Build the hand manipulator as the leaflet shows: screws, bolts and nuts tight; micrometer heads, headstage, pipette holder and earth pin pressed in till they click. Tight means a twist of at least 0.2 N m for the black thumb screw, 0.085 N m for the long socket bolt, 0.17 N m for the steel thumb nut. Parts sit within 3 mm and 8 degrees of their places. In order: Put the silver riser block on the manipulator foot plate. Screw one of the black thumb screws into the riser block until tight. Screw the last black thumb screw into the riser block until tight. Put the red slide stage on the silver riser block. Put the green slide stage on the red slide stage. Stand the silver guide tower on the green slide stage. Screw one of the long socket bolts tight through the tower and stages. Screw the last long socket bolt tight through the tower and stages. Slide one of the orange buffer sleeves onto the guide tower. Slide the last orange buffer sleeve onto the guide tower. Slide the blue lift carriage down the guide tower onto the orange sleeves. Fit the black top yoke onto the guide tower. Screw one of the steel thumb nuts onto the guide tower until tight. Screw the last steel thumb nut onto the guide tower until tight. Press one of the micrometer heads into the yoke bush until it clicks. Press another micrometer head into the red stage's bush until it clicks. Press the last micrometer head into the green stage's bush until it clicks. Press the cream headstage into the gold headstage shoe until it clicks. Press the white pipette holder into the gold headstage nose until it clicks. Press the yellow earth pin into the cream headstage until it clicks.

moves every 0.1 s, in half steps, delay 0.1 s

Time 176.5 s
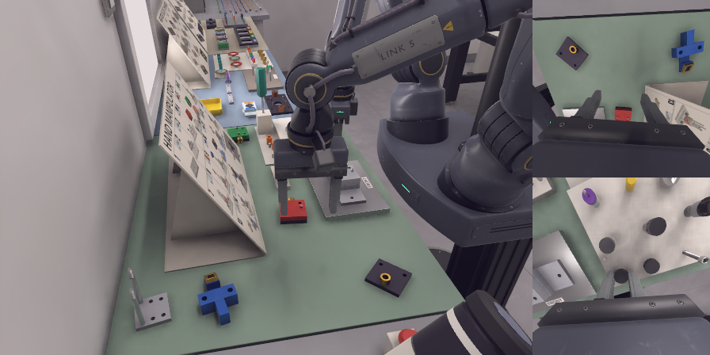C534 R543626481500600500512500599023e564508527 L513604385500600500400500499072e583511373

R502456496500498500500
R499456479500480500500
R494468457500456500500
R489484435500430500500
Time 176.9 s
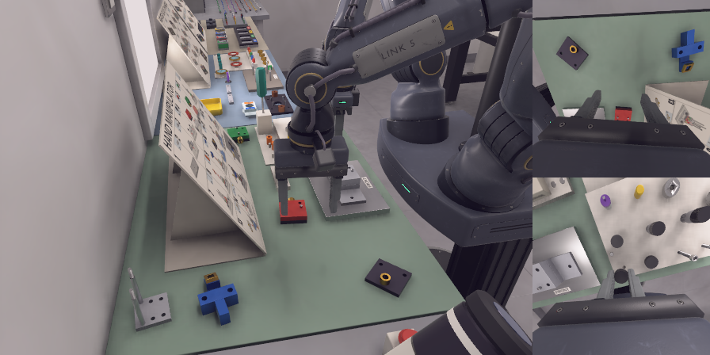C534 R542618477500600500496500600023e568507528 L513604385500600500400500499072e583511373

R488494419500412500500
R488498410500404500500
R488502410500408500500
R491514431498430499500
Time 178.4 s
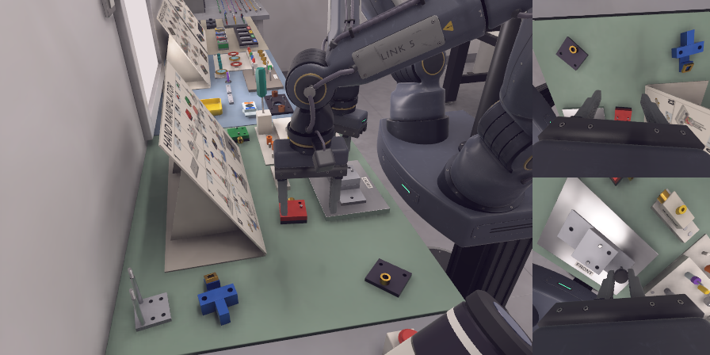C534 R538622452500600500420500560023e546516514 L513604385500600500400500499072e583511373

R502510501
R502510501
R502508501
R502504501
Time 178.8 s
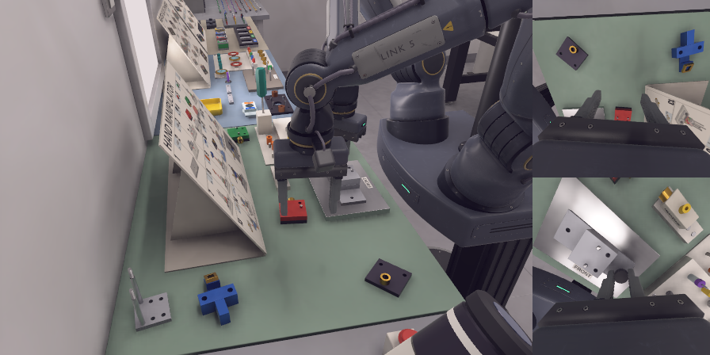C534 R538624452500600500420500561023e545517513 L513604385500600500400500499072e583511373

hold
hold
hold
R502506501
R502512501
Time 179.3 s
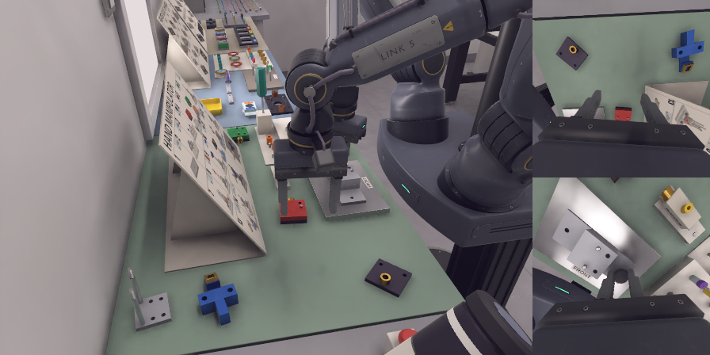C534 R538625452500600500420500561023e545517513 L513604385500600500400500499072e583511373

hold
R502502501
R502502501498500499500
hold
R502502501498508499500
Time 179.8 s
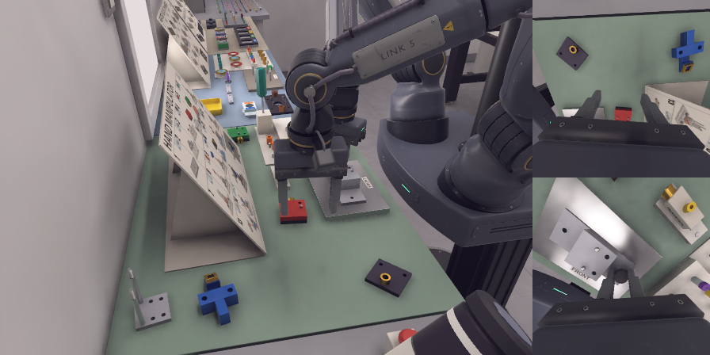C534 R538626452500600501420500561023e544518512 L513604385500600500400500499072e583511373

R502502501498546499500e514488489
R502502501497586501500
R502502501499606502500
R502502501500612500500
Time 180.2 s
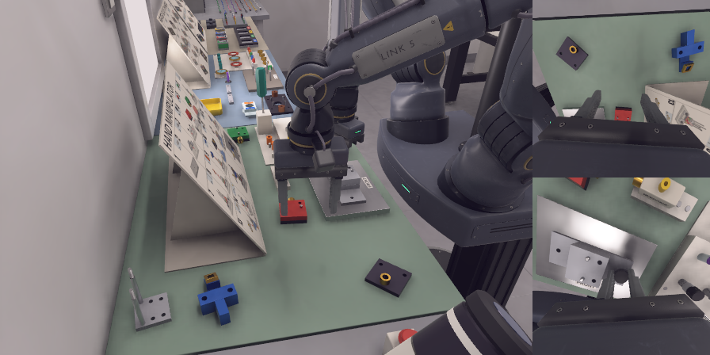C534 R538626452500600500471500596023e549514509 L513604385500600500400500499072e583511373

R502502501500614500500
R502502501500612500500
R502502501500612500500
R502502501500614500500
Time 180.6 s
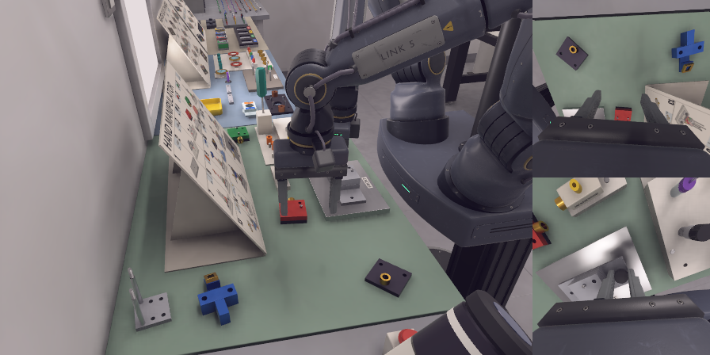C534 R538626452500600500542500591023e554511504 L513604385500600500400500499072e583511373

R501502503500612500500
R501502503500612500500
R501502503500610500500
R501500503500610500500
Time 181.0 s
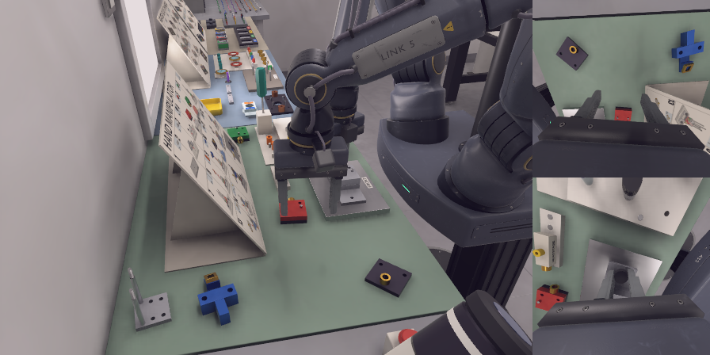C534 R538626452500600500597500523023e559509499 L513604385500600500400500499072e583511373

R501500503500614500500
R501500503500612500500e532490466
R502500501500612500500
R504500502500612500500
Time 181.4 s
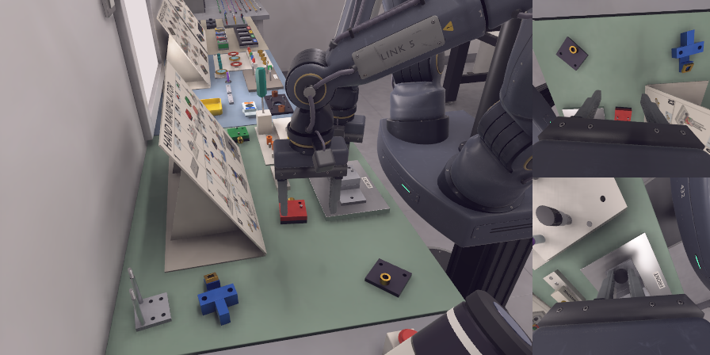C534 R538626452500600500588500453023e565506493 L513604385500600500400500499072e583511373

R504500502500612500500
R504500502500612500500
R504500502500612500500
R504500502500612500500
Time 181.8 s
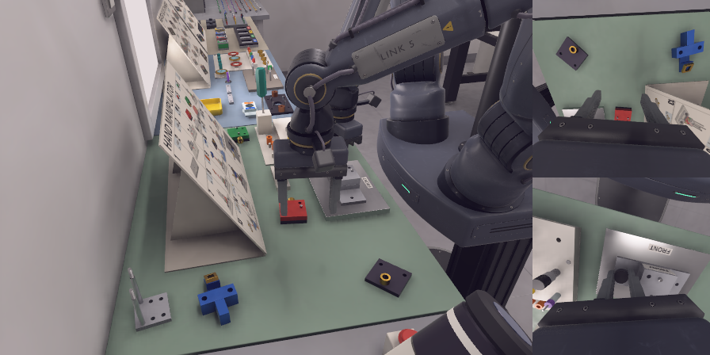C534 R538626452500600500514500401023e572506486 L513604385500600500400500499072e583511373

R504500502500610500500
R504500502500610500500
R504500502500610500500
R504500502500608500500
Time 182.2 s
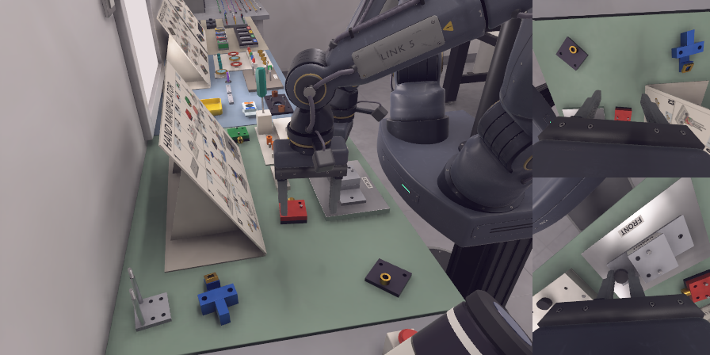C534 R538626452500600500438500422023e578506479 L513604385500600500400500499072e583511373

R502500501500608500500
R502500501500612500500
R502500501500610500500
R502500501500612500500e539520450
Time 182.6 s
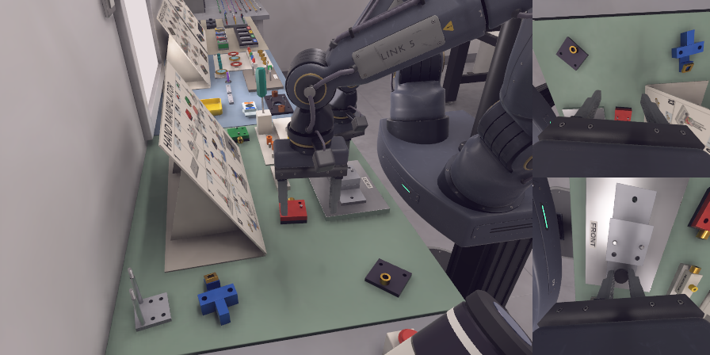C534 R538626452500600500401500483023e585508471 L513604385500600500400500499072e583511373

R502500501500608500500
R502500501500608500500
R502500501500608500500
R502500501500602500500
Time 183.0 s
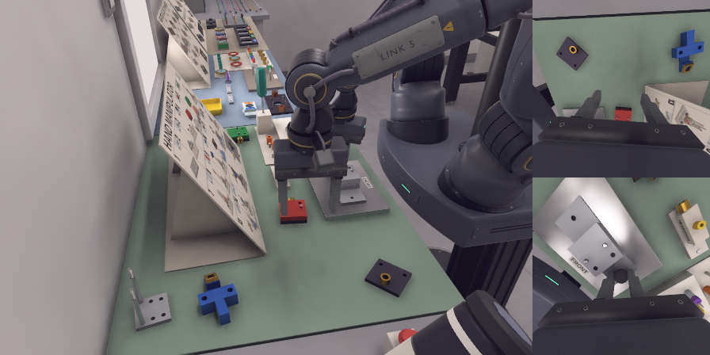C534 R538626452500600500420500560023e594513461 L513604385500600500400500499072e583511373

R502500501500566500500
hold
hold
hold
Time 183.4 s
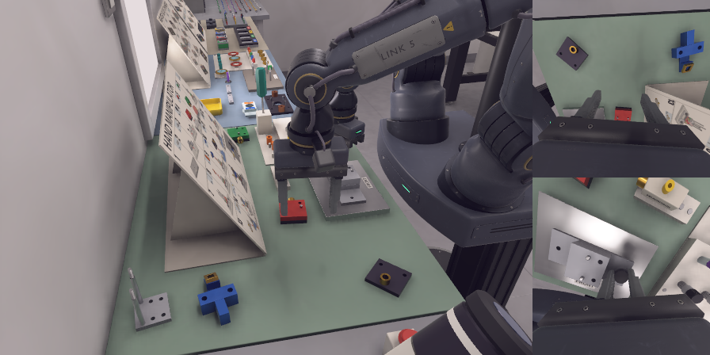C534 R538626452500600500441500580023e596515457 L513604385500600500400500499072e583511373

R502500501500500500510
R502500501500500500508
hold
hold
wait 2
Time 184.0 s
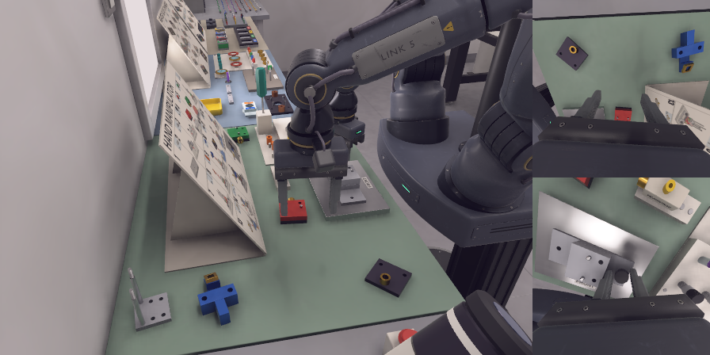C534 R538626452500600500441500580031e596516457 L513604385500600500400500499072e583511373

R501498503500476500500
R501498503500432500500
R501500503500402500500
R501500503500394500500
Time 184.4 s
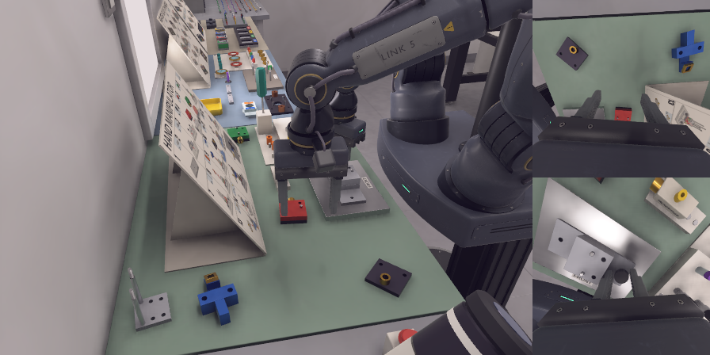C534 R538626452500600500418500557031e592512462 L513604385500600500400500499072e583511373

R502498501500392500500
R502498501498392499500
R501498503498392499500
R501498503500394500500
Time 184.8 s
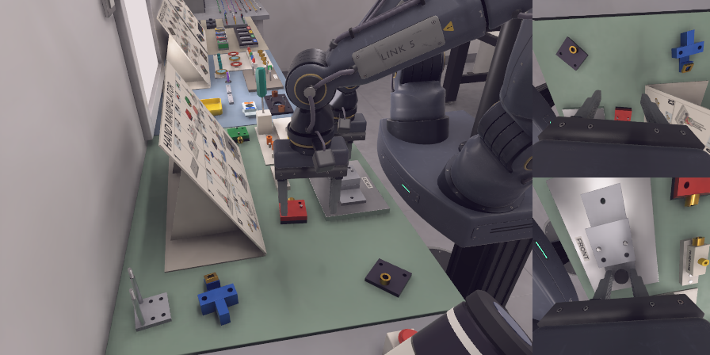C534 R538626452500600500402500481031e584508472 L513604385500600500400500499072e583511373

R502498501499392502500
R502498501500390500500
R501500503500392500500
R502500501500394500500
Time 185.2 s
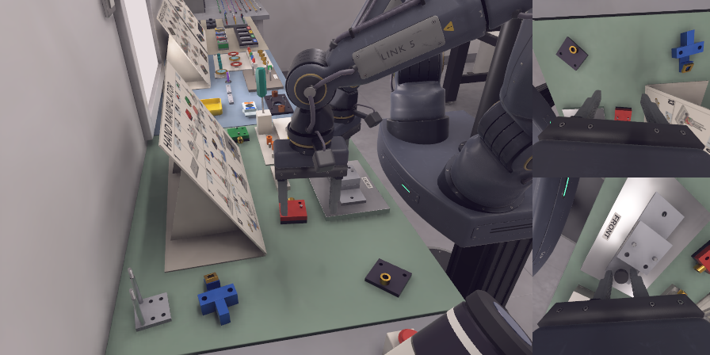C534 R538626452500600500454500411031e577506480 L513604385500600500400500499072e583511373

R504498502500392500500
R502498501500394500500
R501500503500392500500
R501500503500390500500
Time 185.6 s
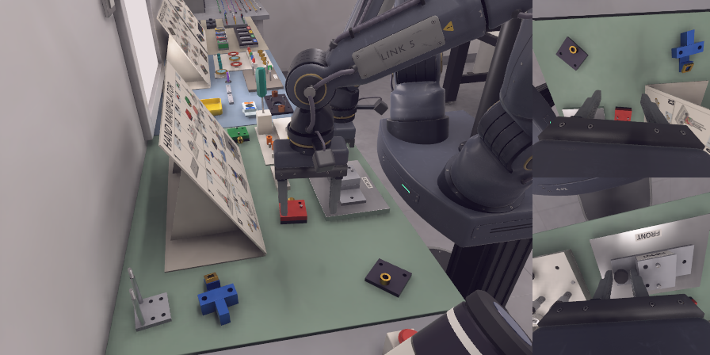C534 R538626452500600500533500406031e570506488 L513604385500600500400500499072e583511373

R502498501500394500500e475504526
R502498501500392500500
R502500501500392500500
R501500503500394500500
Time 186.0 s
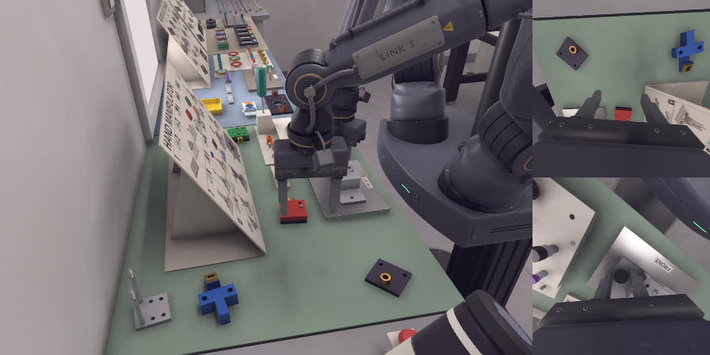C534 R538626452500600500587500450031e565507494 L513604385500600500400500499072e583511373

R501498503500394500500
R502498501500392500500
R502498501500392500500
R502500501500392500500
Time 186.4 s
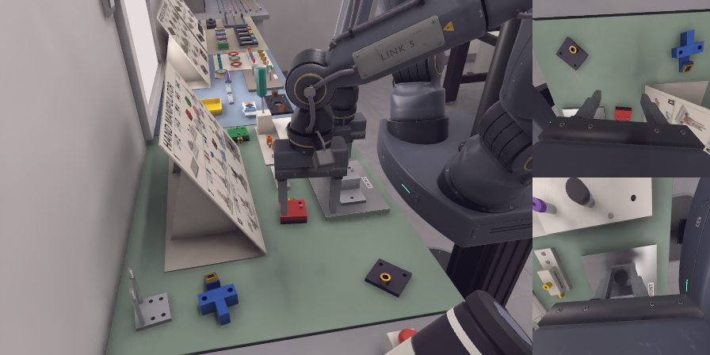C534 R538626452500600500593500537031e559509500 L513604385500600500400500499072e583511373

R502500501500392500500
R502500501500392500500
R501498503500392500500e480510519
R502498501500392500500
